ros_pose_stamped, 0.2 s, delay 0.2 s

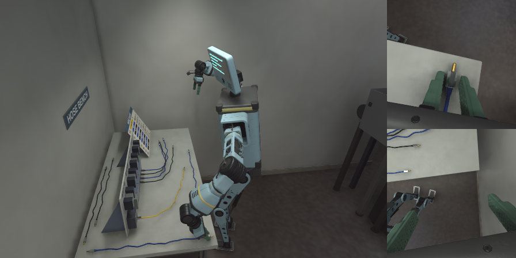R 356 -364 428, 14 7 -99, 44 -90 0, 110. L 77 646 16, -48 -17 -86, -35 94 1, 25. Base. Camera -14 1429 1085, 19 -85 -49, -98 -22 1
right_pose: {position: {x: 0.3560, y: -0.3644, z: 0.4284}, orientation: {x: -0.971, y: -0.227, z: -0.074, w: 0.017}}
right_gripper: {position: 0.1100}
left_pose: {position: {x: 0.0766, y: 0.6457, z: 0.0157}, orientation: {x: 0.174, y: -0.949, z: 0.044, w: 0.261}}
left_gripper: {position: 0.0245}
base: {forward: 0.0000, left: 0.0000, turn_left: 0.000}

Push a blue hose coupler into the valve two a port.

right_pose: {position: {x: 0.3558, y: -0.3645, z: 0.4286}, orientation: {x: -0.971, y: -0.227, z: -0.074, w: 0.017}}
left_pose: {position: {x: 0.0766, y: 0.6457, z: 0.0157}, orientation: {x: 0.174, y: -0.949, z: 0.043, w: 0.261}}
left_gripper: {position: 0.0000}
base: {forward: 0.0001, left: 0.0000, turn_left: 0.000}
